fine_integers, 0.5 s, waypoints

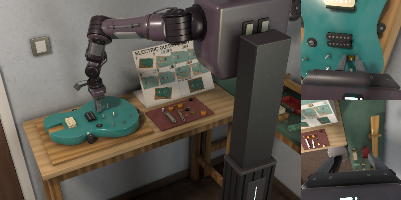R 377 -346 409, 0 0 -100, 0 -100 0, 110. L 512 434 82, 0 0 -100, 100 7 0, 26. Base. Camera -990 733 1045, 80 -30 -52, -37 -93 -3
37745,-34584,40852,-31408,-1,27,11000,51194,43413,8247,-21393,-23006,-47,2644,0,0,0

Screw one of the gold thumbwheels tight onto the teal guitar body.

37749,-34583,40849,-31410,0,9,11000,51276,43423,8187,-13737,-28231,-26,2642,-4,1,-2
